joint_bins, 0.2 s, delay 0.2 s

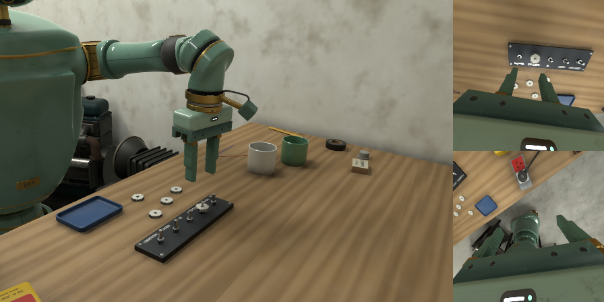R joints 156 48 -106 98 -105 135 -168, 462 -259 276, 0 1 -100, -21 -98 -1, 110. L joints 116 12 -93 52 138 -117 80, 659 109 88, -1 -1 -100, 0 -100 1, 44. Torso joints 186. Camera 1092 -374 375, -57 74 -35, 77 63 6

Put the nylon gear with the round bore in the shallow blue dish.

128 128 128 128 128 128 128 255 126 125 128 123 126 130 125 102 128
